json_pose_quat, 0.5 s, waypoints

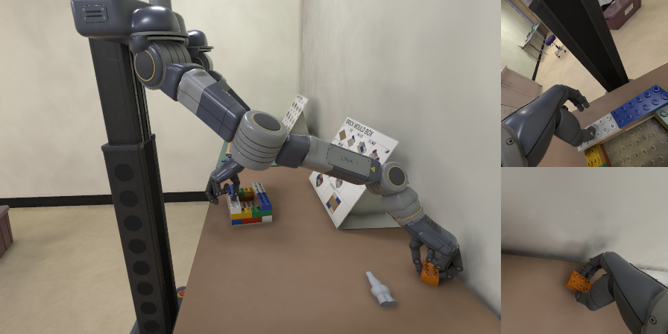R 680 -358 19, 1 0 -100, 87 -49 1, 26, tips 15 26 124, 23 67 125, 6 67 125, -10 40 59, -21 40 53. L 186 -77 77, 2 0 -100, 99 16 1, 40, tips 15 -19 123, 24 -74 126, 7 -74 125, -10 -40 66, -22 -39 59. Base. Camera 293 -917 465, -2 95 -32, 100 1 -3
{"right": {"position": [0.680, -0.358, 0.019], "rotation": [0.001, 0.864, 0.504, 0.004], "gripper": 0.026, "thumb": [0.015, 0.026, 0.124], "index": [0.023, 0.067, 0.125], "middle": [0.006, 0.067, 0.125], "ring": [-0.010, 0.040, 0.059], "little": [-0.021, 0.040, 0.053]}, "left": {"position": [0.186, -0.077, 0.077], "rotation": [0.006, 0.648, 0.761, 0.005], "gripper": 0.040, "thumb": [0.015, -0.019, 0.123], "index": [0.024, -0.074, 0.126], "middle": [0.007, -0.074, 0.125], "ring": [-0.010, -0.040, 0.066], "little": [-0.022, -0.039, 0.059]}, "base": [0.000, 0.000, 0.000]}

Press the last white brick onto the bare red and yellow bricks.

{"right": {"position": [0.681, -0.358, 0.019], "rotation": [0.001, 0.864, 0.504, 0.003], "gripper": 0.011, "thumb": [0.016, 0.042, 0.119], "index": [0.023, 0.057, 0.123], "middle": [0.006, 0.058, 0.122], "ring": [-0.011, 0.042, 0.056], "little": [-0.021, 0.041, 0.051]}, "left": {"position": [0.186, -0.076, 0.058], "rotation": [0.001, 0.649, 0.761, 0.002], "gripper": 0.039, "thumb": [0.015, -0.020, 0.125], "index": [0.024, -0.073, 0.126], "middle": [0.007, -0.073, 0.125], "little": [-0.021, -0.039, 0.059]}}
